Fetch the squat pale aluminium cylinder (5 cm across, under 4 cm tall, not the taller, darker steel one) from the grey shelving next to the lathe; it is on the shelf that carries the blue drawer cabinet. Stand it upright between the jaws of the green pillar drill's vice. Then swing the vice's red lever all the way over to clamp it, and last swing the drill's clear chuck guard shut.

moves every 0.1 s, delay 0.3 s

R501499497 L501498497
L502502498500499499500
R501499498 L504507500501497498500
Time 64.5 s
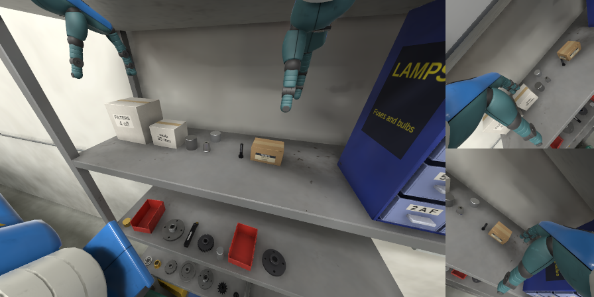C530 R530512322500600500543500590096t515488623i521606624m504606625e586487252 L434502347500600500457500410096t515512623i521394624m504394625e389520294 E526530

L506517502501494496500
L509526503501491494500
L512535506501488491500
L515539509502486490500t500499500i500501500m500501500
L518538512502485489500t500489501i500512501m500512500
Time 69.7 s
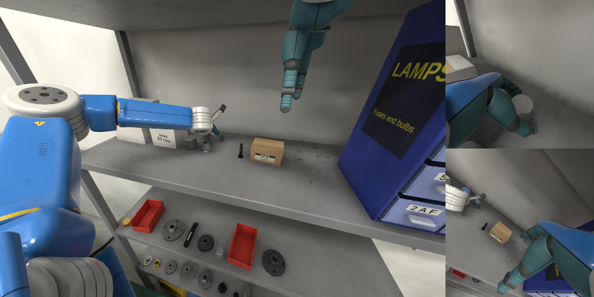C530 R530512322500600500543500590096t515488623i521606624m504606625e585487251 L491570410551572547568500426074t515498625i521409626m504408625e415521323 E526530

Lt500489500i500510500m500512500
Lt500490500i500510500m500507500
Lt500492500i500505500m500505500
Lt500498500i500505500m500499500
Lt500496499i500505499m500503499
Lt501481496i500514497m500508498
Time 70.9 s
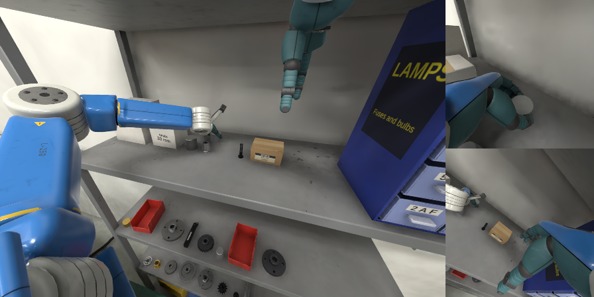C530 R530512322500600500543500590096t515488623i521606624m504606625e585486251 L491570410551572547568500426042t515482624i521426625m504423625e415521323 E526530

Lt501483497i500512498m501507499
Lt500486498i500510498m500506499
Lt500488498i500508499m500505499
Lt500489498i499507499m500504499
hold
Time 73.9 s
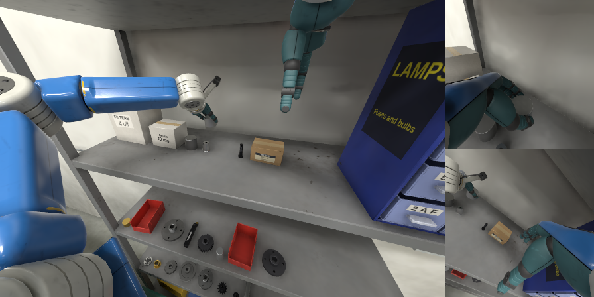C530 R530512322500600500543500590096t515488623i521606624m504606625e585486251 L487548401551572547568500426043t515483624i521427626m504424626e408515315 E526530

hold
hold
B497500500
B487499500
B474499500
B461499501
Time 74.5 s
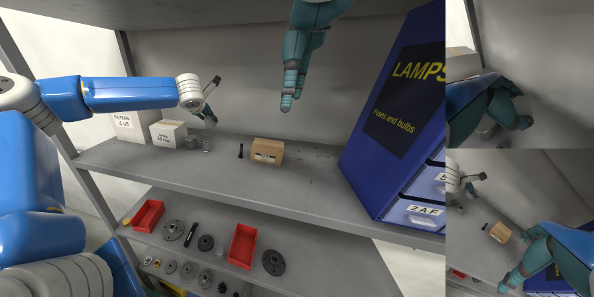C530 R530512322500600500543500590096t515488623i521606624m504606625e585486251 L487548400551572547568500426043t515483624i521427626m504424626e408515314 E526530

B451498501
B443497501
B440497501
B439498501
B442498500
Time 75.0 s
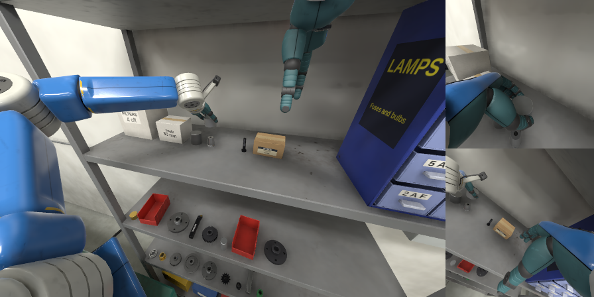C531 R530512321500600499543501590096t515488623i521606624m504606625e583486245 L487548399551572547568500426043t515483624i521427626m504424626e405515309 E526530

B447499497
B447493496
B462491500
B484497502
B493498503
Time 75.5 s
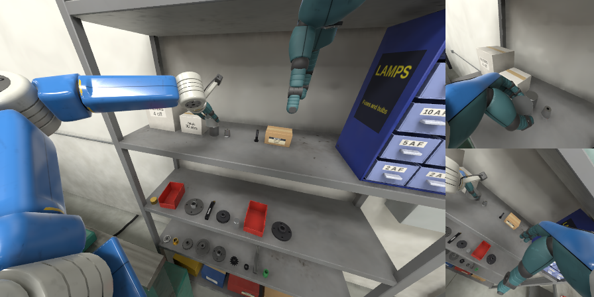C531 R533513317501600499544501590096t515488623i521606624m504606625e595487234 L490550395552572546568499427043t515483624i521427626m504424626e414514302 E526530

B495496493
B493494478
B490492465
Lt502485498i499509498m501507498 B486488454
B481483443
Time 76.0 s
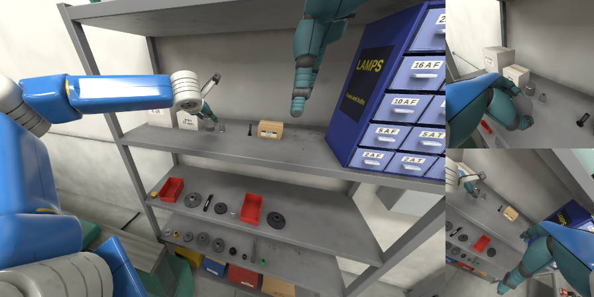C531 R529512314499600501544500590096t515488623i521606624m504606625e579485240 L485546392550572548567502426043t515483624i521427626m504424626e397517306 E526530

B478479436
Lt502483497 B474475429
B472473425
R517500492 Lt502482497i499510498 B471472424
B471473424
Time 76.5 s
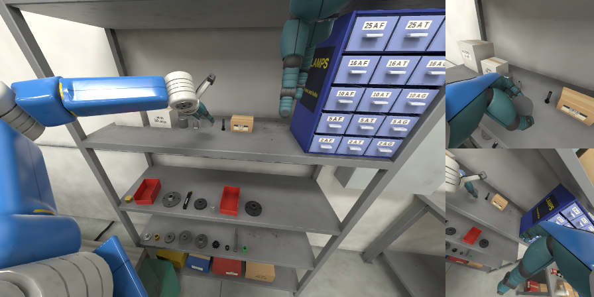C532 R528512313502600500544500590096t515488623i521606624m504606625e591485231 L485548392552571547568499426043t515484624i521427625m504424625e410516302 E526530

Lt501482497 B472475427
B474478431
B477480437
B480483445
B484485455
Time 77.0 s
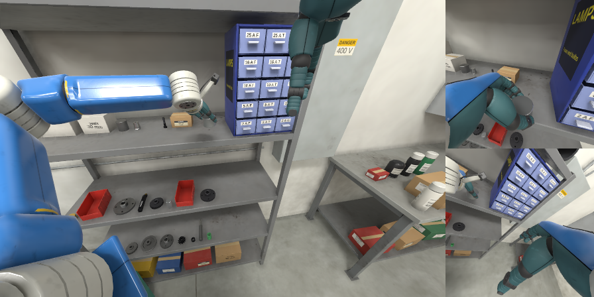C531 R528512314499600500544501590096t515488623i521606624m504606625e582485235 L485547392550572547568501426043t516484624i520427625m504424625e402516304 E526530

B488488466
B492492479
B496496491
B500497494
R500500497 B502495488
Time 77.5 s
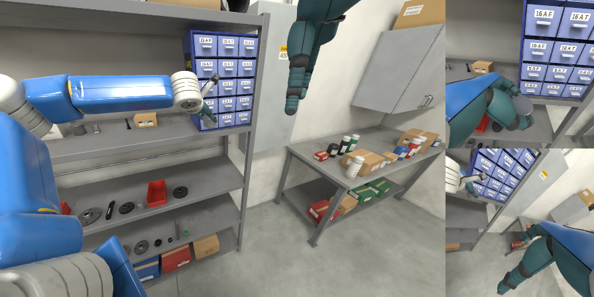C531 R530511315501600500544500590096t515488623i521606624m504606625e590486241 L487547394551572547568500426043t516484624i520427625m504424625e409515307 E526530

B504493477
L504498494 B505491466
B506489456
B507486447
B508484440
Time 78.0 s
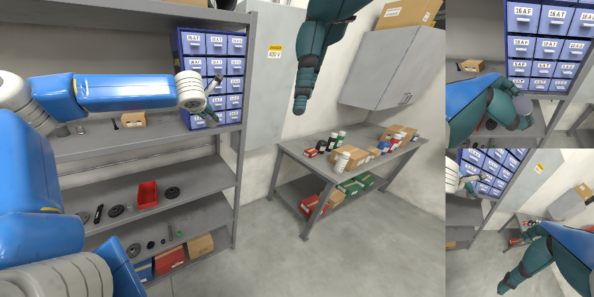C531 R533511315501600500544500590096t515488623i521606624m504606625e596486237 L490548394552571547568500426043t515484624i520427625m504424625e416514308 E526530

B509482434
B509480429
B509479424
B509478421
B509478422
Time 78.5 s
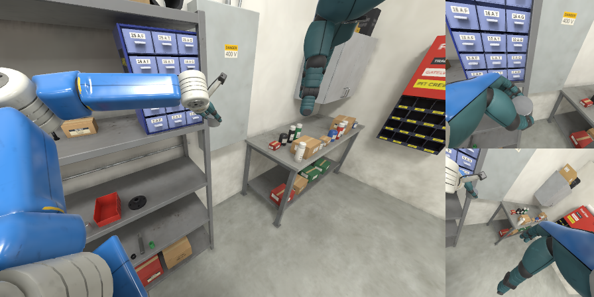C531 R534512315500600500544500590096t515488623i521606624m504606625e596486235 L491547393551572547568500426043t515484624i520427625m504424625e416514309 E526530

B509477421
B509478423
Lt500482497i500510498 B509478425
B508480429
B507481435
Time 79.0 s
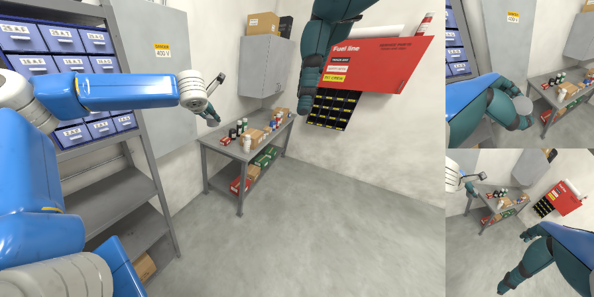C531 R533511315500600500544500590096t515488623i521606624m504606625e596486236 L490547393551572547568500426043t515484624i520427625m504424625e416514309 E526530

Lt501483497 B507484442
B507486450
L497499495500500499500 B505489459
B504491469
B503494478
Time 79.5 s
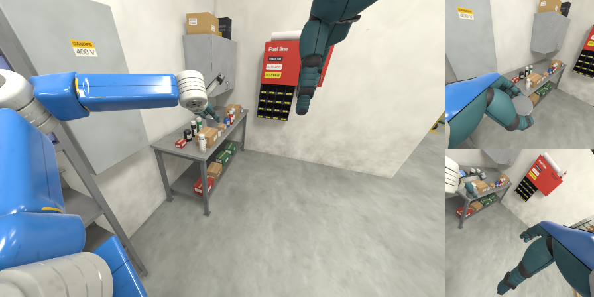C531 R533511315500600500544500590096t515488623i521606624m504606625e592486238 L489547393551572547568500426043t514484624i521427625m504424625e412514308 E526530

B501497489
B500499495
B502499493
B505499485
B507498477
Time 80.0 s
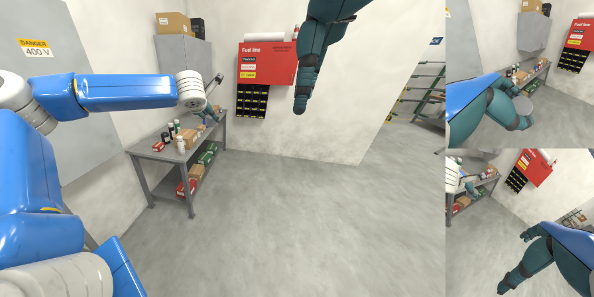C531 R532511315500600500544500590096t515488623i521606624m504606625e590486240 L489547394551572547568500427043t514484624i521427625m504424625e409515307 E526530

B509497469
B511495462
B514495455
B516494449
B516494441
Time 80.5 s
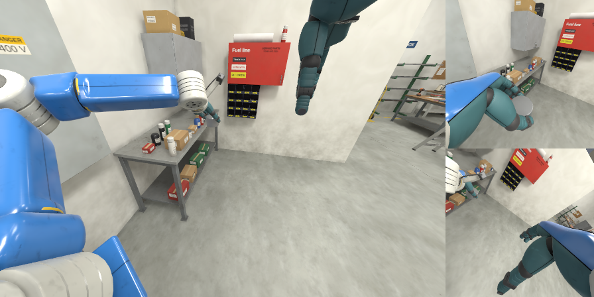C531 R534511315501600500544500590096t515488623i521606624m504606625e597486238 L491547394552571547568500426043t514484624i521427625m504424625e416514309 E526530

B515492435
R502501497 B516491430
B518491427
B522491424
B524491421
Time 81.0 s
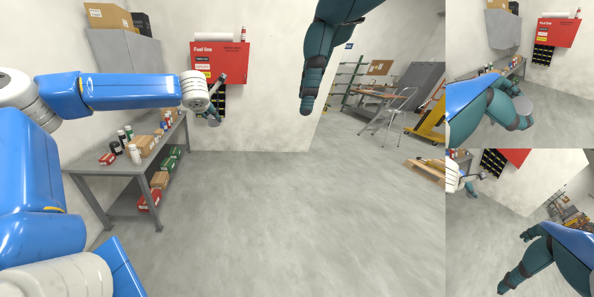C531 R536512316501600500544500590096t515488623i521606624m504606625e603488237 L493548394552571547568500426043t514483624i521427625m504424625e423514312 E526530

B526492420
R517500502 B526492419
R509496498 Lt503483497 B526492418
B524492418
B523492420
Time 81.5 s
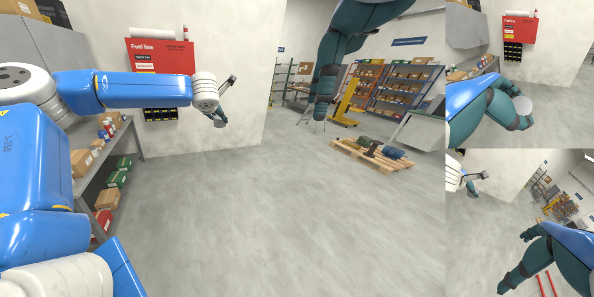C531 R541513316501600499543501590096t515488623i521606624m504606625e609490237 L498548395551572547568500426043t514484624i521427625m504424625e431513316 E526530

R501493490 B523492421
R505495493501500501500 B522492423
R509497498 B521492427
B520492429
Lt501482497 B520492433
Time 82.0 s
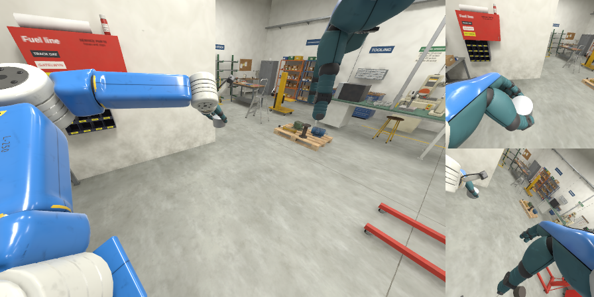C531 R541512316501600500543500590096t515488623i521606624m504606625e608490237 L497548395551571548568500427043t516484624i521427625m504424625e429513315 E526530

B518493439
B516494445
B514495452
B513496457
B510497465
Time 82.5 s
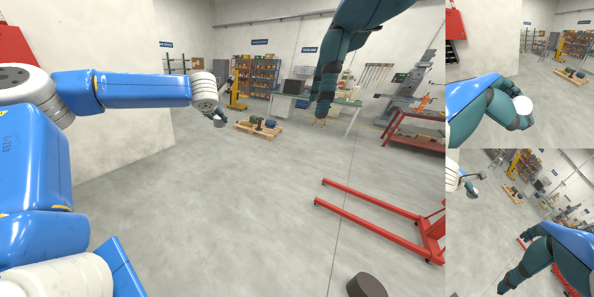C531 R541512316500600499543501590096t515488623i521606624m504606625e607490236 L497548395551572547568500426043t516484624i521427625m504424625e427513313 E526530

B508497472
R499500499 B506498480
R499501499 B503499489
R499501498
hold
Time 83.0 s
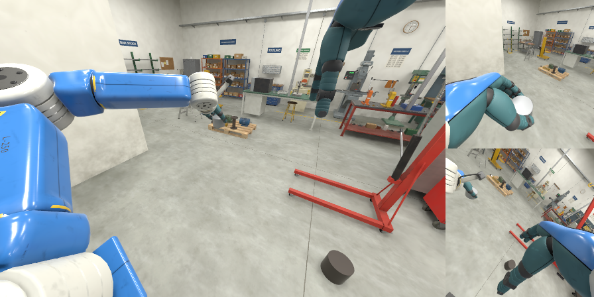C531 R541512316500600500544500590096t515488623i521606624m504606625e606490239 L497548395551571548568500427043t516484624i521427625m504424625e425514313 E526530

hold
hold
Lt500483497
hold
hold
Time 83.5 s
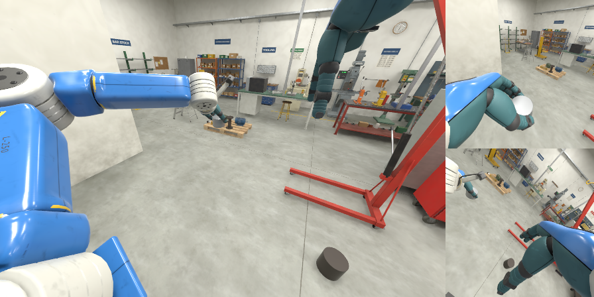C531 R540512317500600500544500590096t515488623i521606624m504606625e606490240 L497548395551571548568500427043t516483624i521427625m504424625e425514312 E526530

hold
hold
hold
R502501495 L499499494501500500500
R503503497500498501500 L500502493
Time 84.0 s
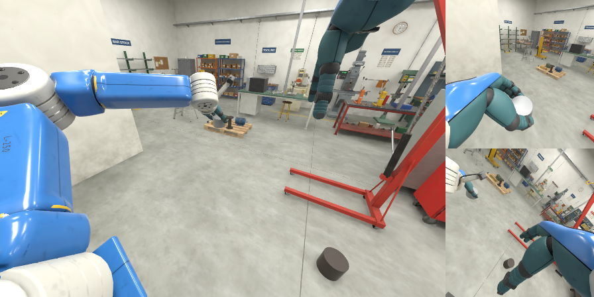C531 R541513317500600500544500590096t515488623i521606624m504606625e606490239 L497548395551572547568500426043t515483624i521427625m504424625e425513312 E526530

R504505501500495502500 L504506493
R507508505501492504500 L508513491499501500500
R510513508501488505500 L511518488499502500500
R512516510502485506500 L512522485499502500500
R514518511503483507500 L513525483499502500500
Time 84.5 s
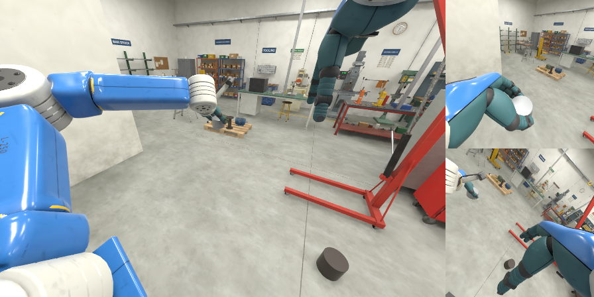C531 R541514317499600500540501592096t515488623i521606624m504606625e609492240 L497549393552571548568501426043t515483624i521427625m504424625e424514312 E526530

R514519510505482508500 L513526482499502501500
R514520509506482507500 L513527481499503501500
R515519508508483507500 L512527481499503500500
R516519508509483506500 L511527481e476514489
R517519506511484505500e498514522 L511526482500502500500e477512489
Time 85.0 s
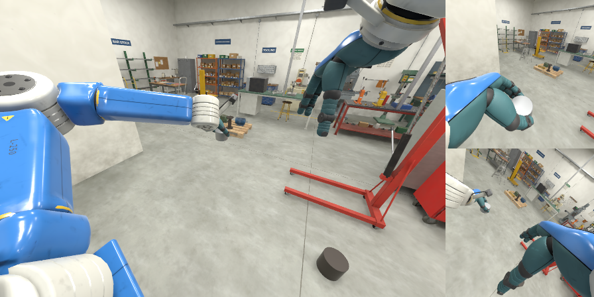C531 R545523323488599503513498599096t515488623i521606624m504606625e622505239 L501561386553571546565501424043t515483624i521427625m504424625e424517314 E526530

R518520505512485505500e499514520 L512526482500503500500
R520521504513486504500e500515519 L512527482499503500500
R521521503514487503500 L512528481
R522522502515488502500 L512527482499502500500
R523522500517489501500 L512527482499502500500
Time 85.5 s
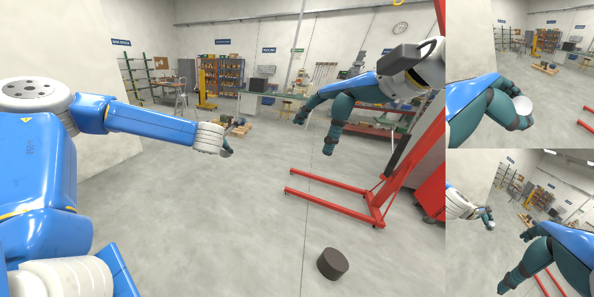C531 R551533328477596516486480597096t515488623i521606624m504606625e634519231 L505575377555571544561501421043t515483624i521427625m504424625e426519317 E526530

R524523498517490499500 L512527482499502500500
R524524496517491498500 L512527482500502500500
R522526494517493497500 L512526482500502500500t502483498m500507498
R521527492518494496500 L512526482499502500500
R519528490518495495500e502516516 L511527483499502500500e475523494
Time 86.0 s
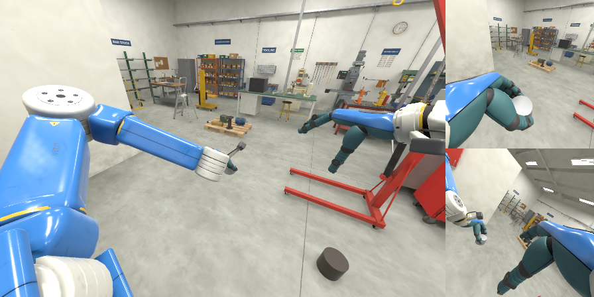C531 R561545331473588538468454583096t515488623i521606624m504606625e641532219 L510589368557571541558500419043t515483624i521427625m504424625e431524322 E526530

R518528489517495495500e503523518 L511527483500502500500e471530495
R516527488517496495500 L511528482500502500500t502484497i500508499e470534494
R516527487517498495500 L512528482500502500500t502485498e470533494
R519528486516501496500 L512527483500503500500e469534491
R523531484515504497500 L512527483t501486498m501506498e468534490
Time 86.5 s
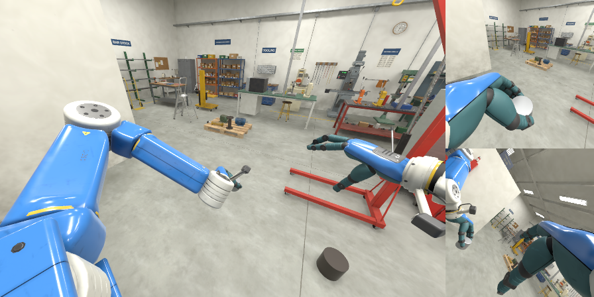C531 R568558328475574562458434562096t515488623i521606624m504606625e644541206 L514602360558571539555500417043t515484625i521427625m504424625e436537329 E526530

R524535482514507498500 L512528482500502500500e468533489
R524537480513509498500 L512526482500502500500t500487498i500507499
R524539479511511499500 L510524483500502500500
R526541479509513500500 L508521486500502500500t500486498e464525483
R527544479505516502500 L507516490e460523482
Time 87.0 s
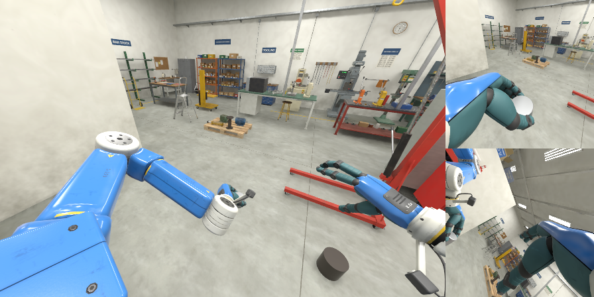C531 R576572321483558579454424546096t515488623i521606624m504606625e642573192 L519616351560572536552500414043t516484625i521427626m504424625e439558332 E526530

R526547479502517503500 L504511493
R524548480499518505500 L503505497
R523549482496518506500
R520549482494517508500
R518549483493516509500
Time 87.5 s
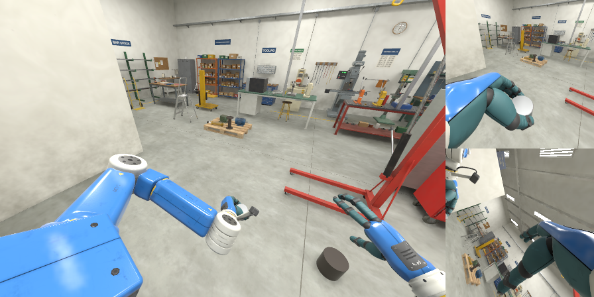C531 R588593312504550586466419548096t515488623i521606624m504606625e623603174 L521624346560572535550501413043t515484625i521426626m504424625e439570331 E526530

R515549483493516510500
R511548483492515510500
R507547484491514511500e459530508
R504544485491513511500e461527511
R502540486492512510500e461526512
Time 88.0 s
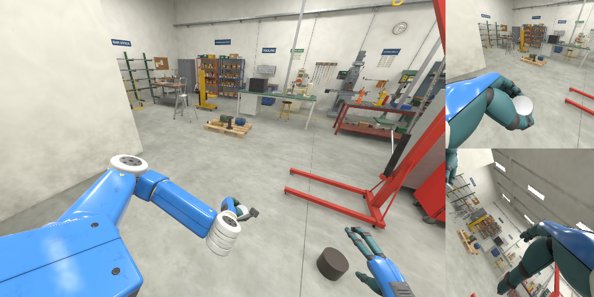C531 R597617303519561577494423563096t515488623i521606624m504606625e601617164 L521624346560572535550501413043t515484625i521426626m504424625e440570331 E526530

R501534489494510509500e463523513
R500525492495507507500
R500518494497505505500
hold
R501506497
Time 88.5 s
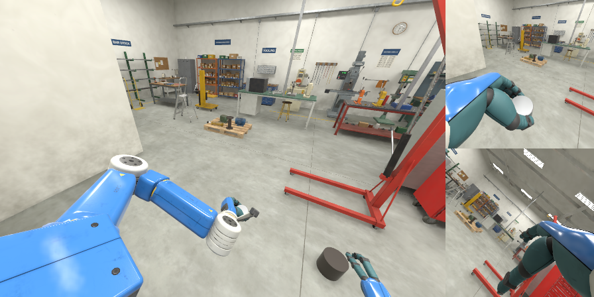C531 R598636297522574563521433571096t515488623i521606624m504606625e588623161 L521624346560572535550500413043t515484625i521426626m504424625e440570331 E526530

hold
Lt502486498
hold
L503501499
R502504498
R502505497 L504503500
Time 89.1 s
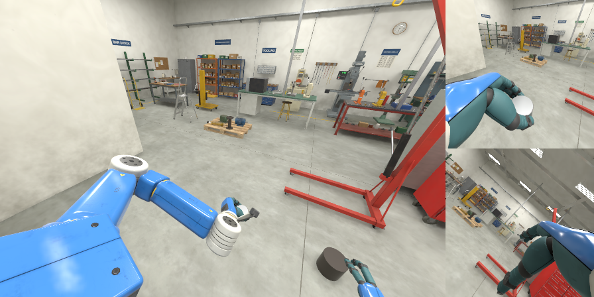C531 R598639296521576561525435572096t515488623i521606624m504606625e586623161 L522624346560572535550500413043t515484625i521426626m504424625e440570331 E526530

R503507496 L504504501
L504504500
hold
hold
hold
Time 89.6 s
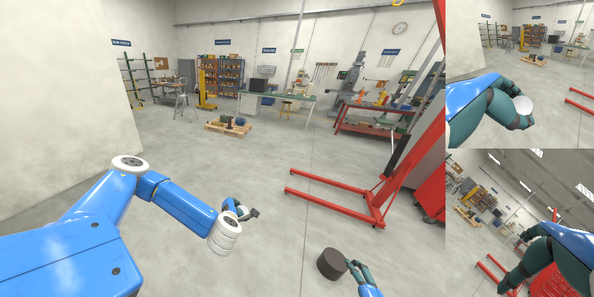C531 R598640295521576561525435572096t515488623i521606624m504606625e585623161 L522625347560572535550500413043t516484625i521426626m504424625e441570331 E526530

Le458495485
Le452509479
Le450521473
Le451522471
Le453521470
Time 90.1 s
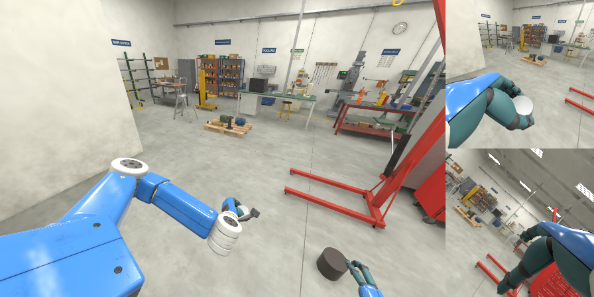C531 R598640295521576561525435572096t515488623i521606624m504606625e585623161 L522625347560572535550500413043t516484625i521426626m504424625e438575329 E526530

L503501499501500499500e455520468
Le457522466
L503502500e460523464
Le463524462
Le466523460
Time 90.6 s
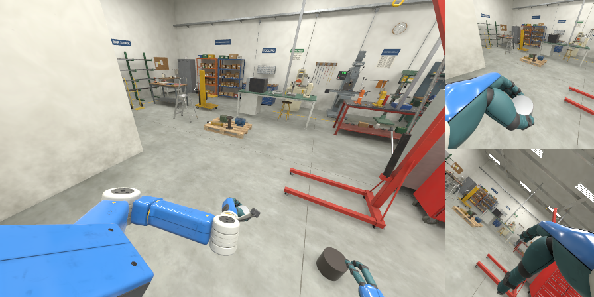C531 R598640295521576561525435572096t515488623i521606624m504606625e586623161 L522625346561572534549500413043t516484625i521426626m504424625e433596318 E526530

Le469525457
Le473526454
Le478526452
Le483526450
Le488525449
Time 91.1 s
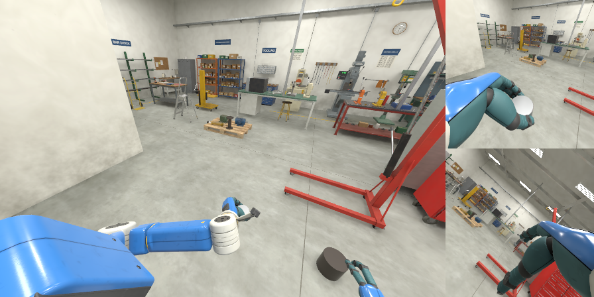C531 R598639295521576561525435572096t515488623i521606624m504606625e586623161 L523625347561571534549500413043t516484625i521426626m504424625e435615302 E526530

L502502498e494524448
L501502498e493517455
Le485506473
hold
hold
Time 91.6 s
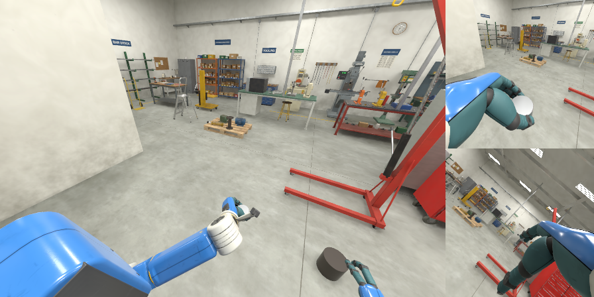C531 R598640295521576561525435572096t515488623i521606624m504606625e586623161 L522625347561571535549500413043t516484625i521426626m504424625e444631281 E526530

hold
E496499
E476496
E446492
Lt500485497i499508498m500506499 E419488
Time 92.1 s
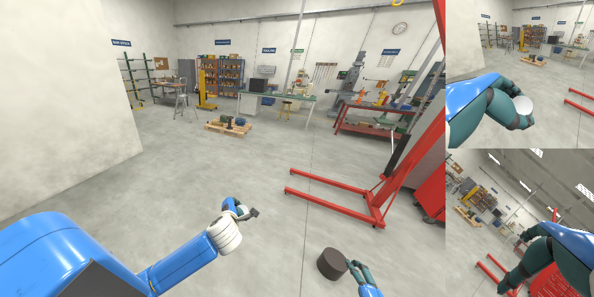C531 R598639296521576561525435572096t515488623i521606624m504606625e586623161 L522625347561571535550500413043t516484625i521426626m504424625e445632279 E526530

E410487
E424489
E453493
hold
hold
